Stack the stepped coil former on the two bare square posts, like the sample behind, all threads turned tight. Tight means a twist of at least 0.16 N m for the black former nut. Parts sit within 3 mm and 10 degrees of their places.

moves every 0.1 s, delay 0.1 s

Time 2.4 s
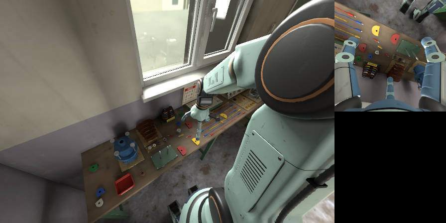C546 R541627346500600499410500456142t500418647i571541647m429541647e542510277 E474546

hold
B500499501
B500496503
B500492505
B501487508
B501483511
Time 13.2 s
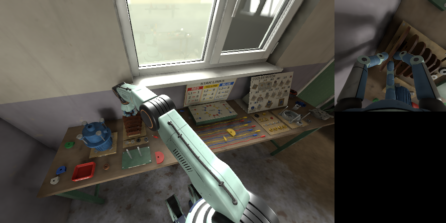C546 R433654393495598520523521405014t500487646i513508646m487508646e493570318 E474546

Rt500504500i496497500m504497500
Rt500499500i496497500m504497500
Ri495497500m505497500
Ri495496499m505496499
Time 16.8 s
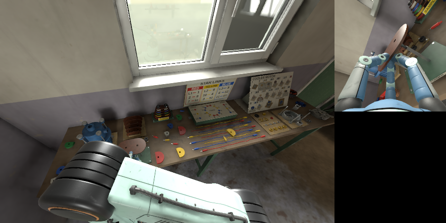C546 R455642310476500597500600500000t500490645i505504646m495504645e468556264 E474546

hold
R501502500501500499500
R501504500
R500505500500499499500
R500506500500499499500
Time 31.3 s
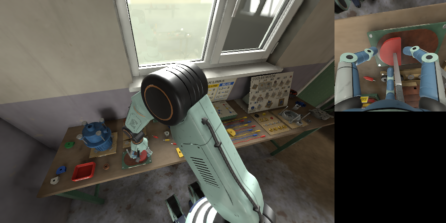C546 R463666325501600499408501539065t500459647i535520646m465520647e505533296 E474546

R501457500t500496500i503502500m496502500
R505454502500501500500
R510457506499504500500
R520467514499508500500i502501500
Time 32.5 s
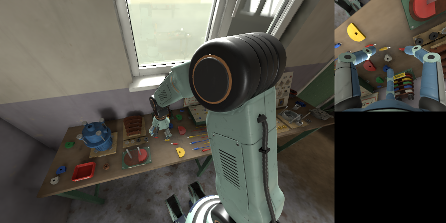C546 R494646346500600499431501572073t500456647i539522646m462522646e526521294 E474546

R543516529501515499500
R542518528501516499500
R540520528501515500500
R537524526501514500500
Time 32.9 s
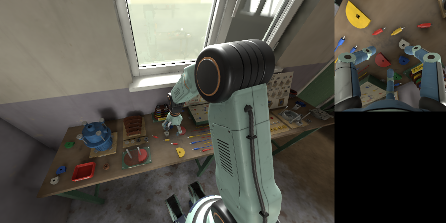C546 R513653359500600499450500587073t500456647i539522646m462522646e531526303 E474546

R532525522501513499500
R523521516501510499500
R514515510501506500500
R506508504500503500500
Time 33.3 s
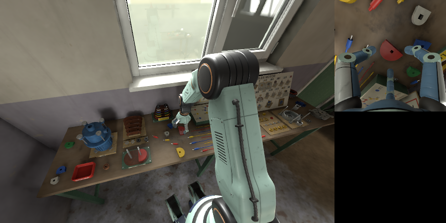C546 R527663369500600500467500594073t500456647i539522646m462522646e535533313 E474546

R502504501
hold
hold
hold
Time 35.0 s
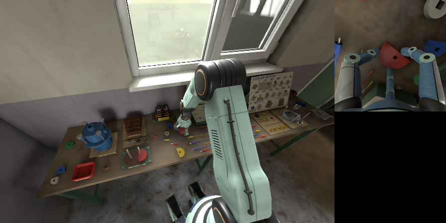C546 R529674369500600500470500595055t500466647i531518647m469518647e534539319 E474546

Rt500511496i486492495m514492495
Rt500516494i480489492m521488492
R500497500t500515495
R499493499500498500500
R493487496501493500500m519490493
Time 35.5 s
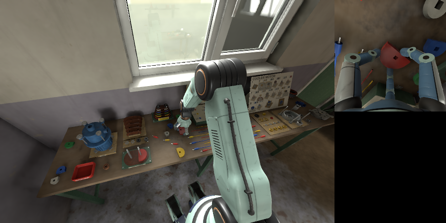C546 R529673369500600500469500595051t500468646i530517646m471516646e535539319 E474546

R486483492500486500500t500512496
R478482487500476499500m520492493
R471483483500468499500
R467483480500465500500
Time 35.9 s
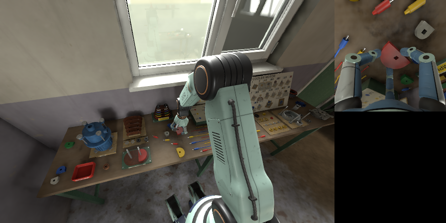C546 R521666365500600501444499583050t500469645i530517646m470515646e532534313 E474546

R466483480499464500500
R466484480499463500500
R466484481500463500500i479490492m520493492
R466483480500463500500
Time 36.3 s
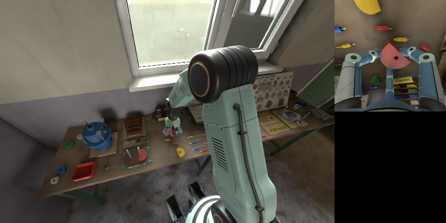C546 R507658356500600500409500541050t500469645i530516646m471515646e527529305 E474546

R466483480500464500500
R466484480499463500500i480491493m520494493
R466484480499463500500
R466484481500464500500
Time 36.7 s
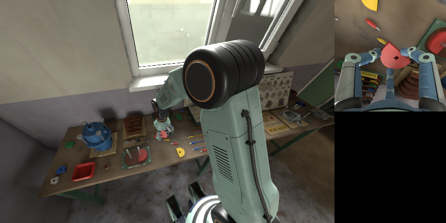C546 R492651347500600500401500485050t500470645i530517646m471516646e524524298 E474546

R465483481500464500500
R466484480500464500500
R466485480500463500500
R466486480500463500500
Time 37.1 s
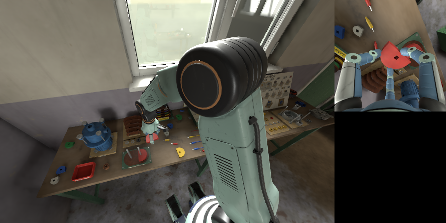C546 R477644339500600501424501435050t500470645i530517646m471516646e521522292 E474546

R465486480499463500500i479491492m521494493
R465486480499464500500
R465487480500464500500
R465490480500463500500
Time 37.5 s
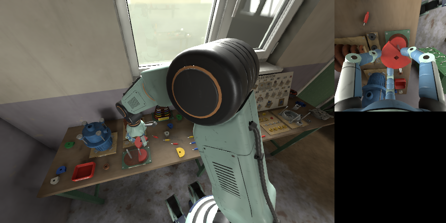C546 R461638330500600500471500404050t500470645i531517646m471517646e517522288 E474546

R466495480500464500500
R469503482500466500500
R473509484500470501500t500510497i478492492
R480510489499478501500
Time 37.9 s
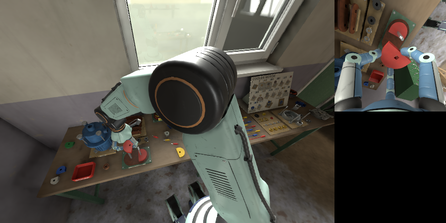C546 R447637321501600501524501403050t500470645i531517646m472517646e510524286 E474546

R489508494500487500500
R495506497500494500500
hold
R501501501
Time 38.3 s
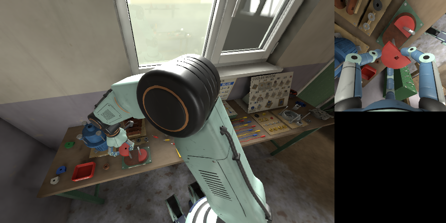C546 R442640319500600500541500409050t500470645i531517646m471517646e506526286 E474546

hold
R500500500
hold
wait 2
R499500501499499499500t500509497i477493491m522494492
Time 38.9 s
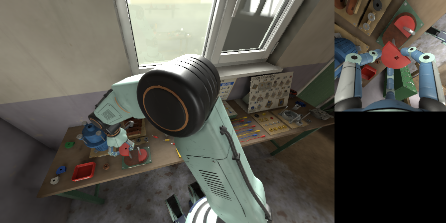C546 R442640319500600500540500408050t500470645i531517646m471517646e506526286 E474546

R498501502499497498500
R498503502499497498500
R499504501499498499500
R500504501
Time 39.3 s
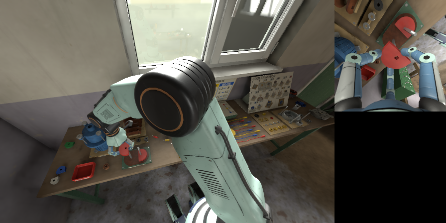C546 R442641319502600499543498410050t500470645i530518646m471517646e504528287 E474546

R500505501
R500508500
R500510500
R500512500
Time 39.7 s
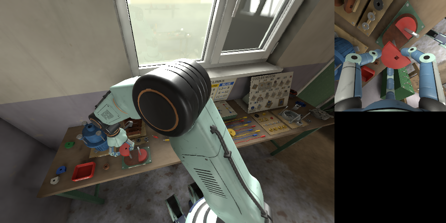C546 R442643320502600499544498410050t500470645i530518646m471517646e503529288 E474546

R500514500
R500519500t500508498m521495493
R500525500
R499528500
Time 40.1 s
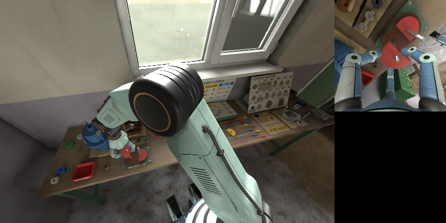C546 R442650320502600498544498410050t500470645i530518646m471517646e500532290 E474546

R499530500
R500528500m522494492
R500524500
R500516500
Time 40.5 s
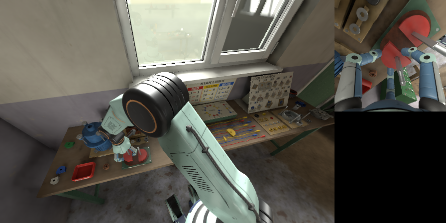C546 R442663320503600498544497410050t500471646i531518646m472518646e495538293 E474546

R500508500i476493492
R500503500t500507498
hold
Rm521494493
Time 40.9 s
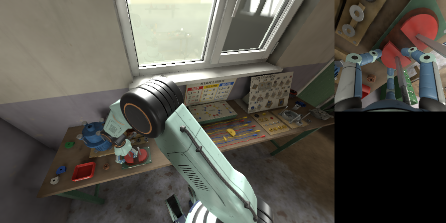C546 R442668320502600498544498410050t500471646i531518646m472518646e493540294 E474546

hold
Rt500505498i482493494m516495495
Rt500502500i494498499m506499499
Rt500499500i501501500m499500500
Rt500497500i503502500m498502500
Rt500495500i504502500m496502500
Rt500491500i505503500m495503500
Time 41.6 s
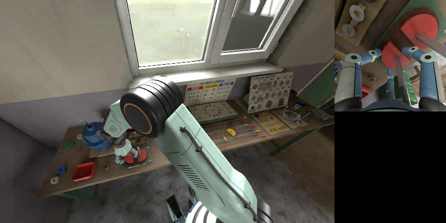C546 R442668320502600499544498410055t500468646i533519646m469519646e493540294 E474546

Ri502502500m496501500
Ri499500500
Ri498499500
Ri499499500
hold
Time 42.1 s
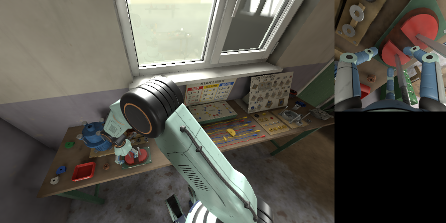C546 R442668320502600499544498410065t500460646i535520646m465520646e493540294 E474546

hold
R500492500
R500483500
R500471500
R500460500
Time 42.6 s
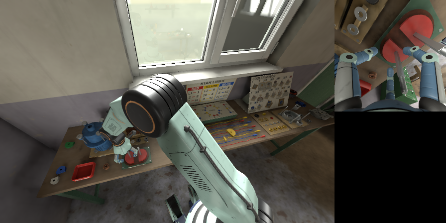C546 R442662320502600499544498410065t500460646i535520646m465520646e495538293 E474546

R500455503
R500458509t500505500i495497500m505497500
R498467521501502500500t500511500i490494500m510494500
R496477533502503500500t500511500i490494500m510494500
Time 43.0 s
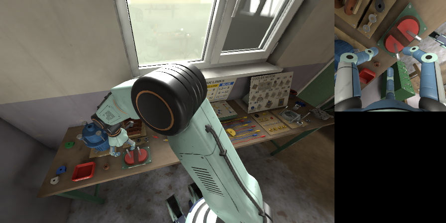C546 R441644323502600499543498410060t500462646i533519646m467519646e502530289 E474546

R495486543503504501500t500511500i490494500m510494500
R495492549504504501500t500501500i498498499m502499499
R495497551504504501500t500506498i491495497m509495497
R495501551504505502500t500501500i498499500m502499500
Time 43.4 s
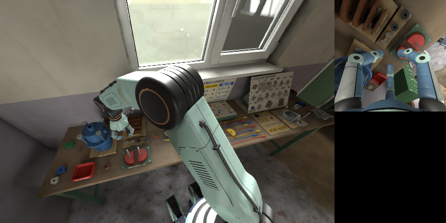C546 R439638342501600503538503408039t500472646i524513646m477513646e502533294 E474546

R495504551504505502500t500507499i492495498m508495498
R495506551504505502500t500501502i500500502m500500502
R494510550504505502500t500501500i498499500m502499500
R494513549504504502500t500507498i491495497m509495497
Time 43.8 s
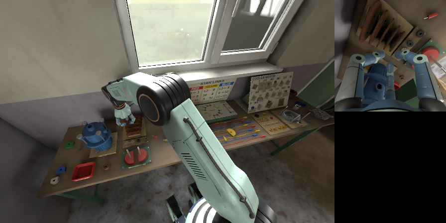C546 R437640365499600508531508405028t500477646i518510646m482511646e499544304 E474546

R495514545504504502500t500500501i501501501m499501501
R496514540504504502500t500499501
R497512528503503501500
R498509517
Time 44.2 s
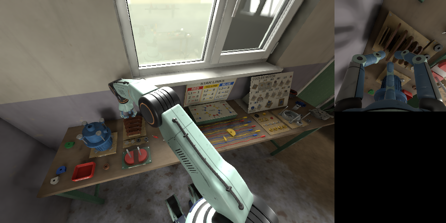C546 R435646383497599513525513404027t500478646i518510646m482511646e495559313 E474546

R498505507
R499503502
hold
hold
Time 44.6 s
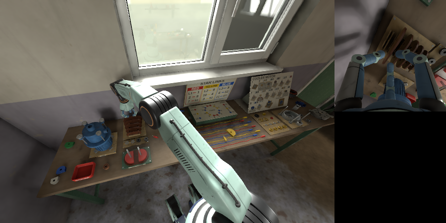C546 R434648387497599514524514404030t500477647i520511647m481511647e494564316 E474546

hold
R500505500
R500511501
R500515501
R500516501
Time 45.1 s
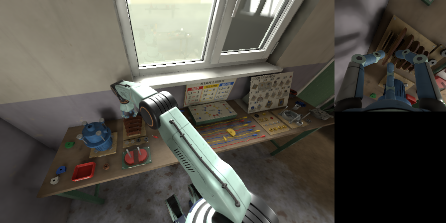C546 R434650387497599514524514404030t500477647i520511647m481511647e494565316 E474546

R500512501
R500508500t500505500i495497500m505497500
R501504499
R501501498t500505500
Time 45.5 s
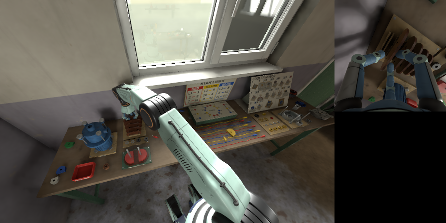C546 R434656387497599514524514404028t500478647i519511647m481511647e493568317 E474546

Rt500505500i495497500m505497500
Rt500505500i495497500m505497500
Rt500505500i495497500m505497500
Rt500505500i495497500m505497500
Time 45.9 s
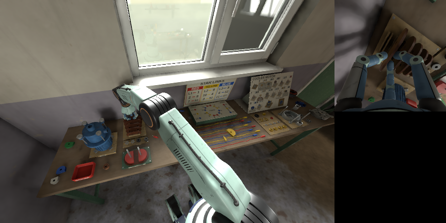C546 R435656386497599514524514404014t500485647i513508647m487508647e493567317 E474546

Rt500505500i495497500m505497500
Rt500500499i494496499m505496499
Rt500499499i494496499m506496499
Rt500513493i486491490m514491490
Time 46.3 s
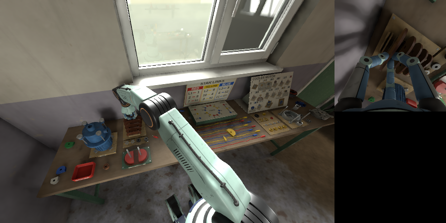C546 R435656386497599514524514404007t500487648i509506648m491506648e493567317 E474546

Rt500525487i475485479m525485479
Rt500532480i467481467m533481467
Ri469480468m532480468
R500497501i469480468
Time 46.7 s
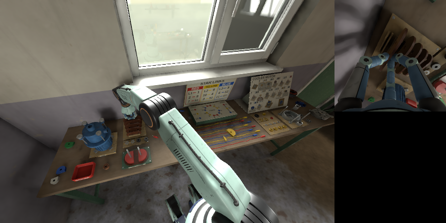C546 R435656386497599513524514404001t500490646i505505646m495505646e493567317 E474546

R500494501501500501500
R500489500502500501500
R500485499504500501500
R501485496508501502500
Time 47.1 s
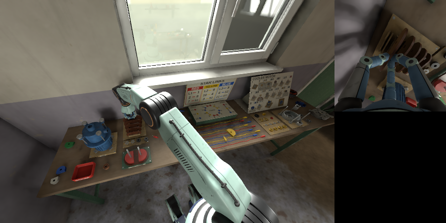C546 R435654386496599514524515404001t500490646i505506646m495505646e494565316 E474546

R502486493512501503500i469480469
R503488490516500503500
R503489488518500504500
R503488485518500504500
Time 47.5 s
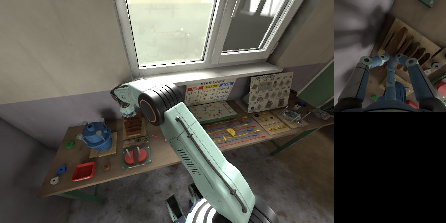C546 R436648384493595531522532408000t500491646i505505646m495505646e497551310 E474546

R505488482518501504500
R507487476519501504500
R508486471519500504500
R509488467518500504500
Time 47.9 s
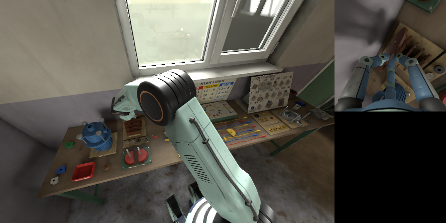C546 R438642377487582556519557420000t500491646i505505646m495505646e501537299 E474546

R510491462518500504500
R512493457518500505500
R513496452518500505500
R514498449518501505500
